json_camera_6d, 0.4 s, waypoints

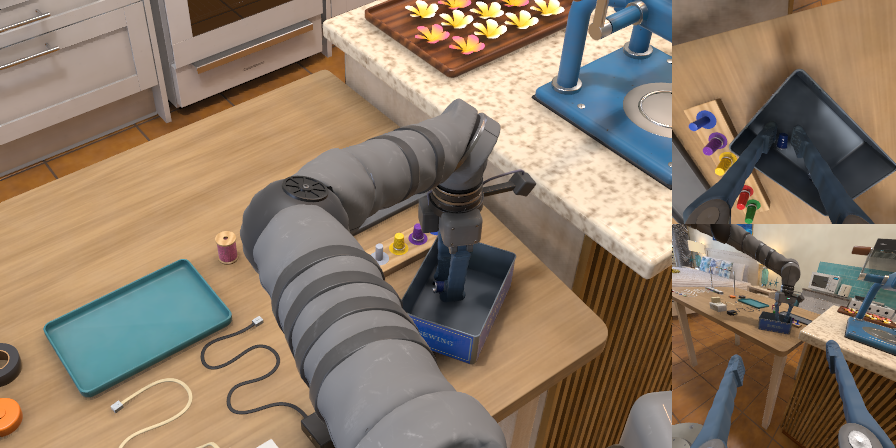R 554 116 1008, -87 -16 46, 36 -85 39, 124. L 157 81 1241, 4 72 69, 12 68 -72, 22. Camera 935, -2 -73 -69
{"right": {"position": [0.554, 0.116, 1.008], "rotation": [-0.327, -0.501, -0.801, 0.359, -0.850, 0.385], "gripper": 0.124}, "left": {"position": [0.157, 0.081, 1.241], "rotation": [0.991, -0.113, 0.064, 0.125, 0.683, -0.720], "gripper": 0.022}}

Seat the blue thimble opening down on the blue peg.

{"right": {"position": [0.554, 0.116, 1.008], "rotation": [-0.327, -0.501, -0.801, 0.359, -0.850, 0.385], "gripper": 0.124}, "left": {"position": [0.157, 0.082, 1.243], "rotation": [0.990, -0.123, 0.072, 0.137, 0.681, -0.720], "gripper": 0.012}}
